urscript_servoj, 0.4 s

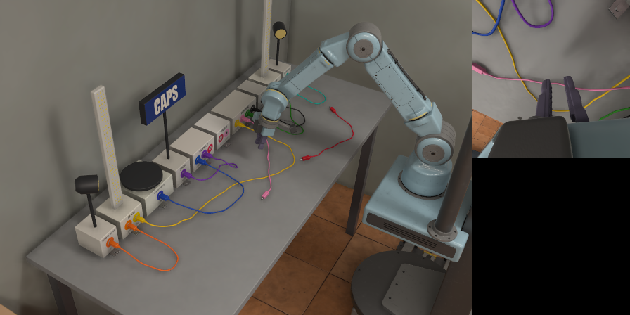R joints -12 37 10 102 -7 34 -40, 578 206 79, 16 18 -97, 77 -64 1, 19. Torso joints 465. Base. Camera -159 1543 1286, 41 -65 -64, -84 -54 1
servoj([-0.2136, 0.6397, 0.1755, 1.7784, -0.1234, 0.5973, -0.7051])
rq_move(189)
set_torso([0.465])
set_base([0.000, 0.000, 0.0000])

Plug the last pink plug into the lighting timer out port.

servoj([-0.2749, 0.6305, 0.2682, 1.8366, -0.1537, 0.5791, -0.8498])
set_base([0.000, 0.000, -0.0001])
